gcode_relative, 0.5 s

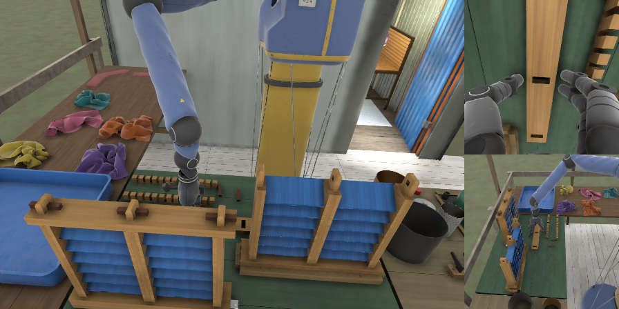R 778 -453 840, 0 0 -100, -100 0 0, 70, tips 0 -47 177, 15 45 178, -15 45 178. Base. Camera 1442 -305 1613, -81 -2 -59, -5 100 4

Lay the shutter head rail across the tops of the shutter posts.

G91 G1 X-8.6 Y-0.2 Z-7.9 A0.0 B0.0 C0.0 S69.9
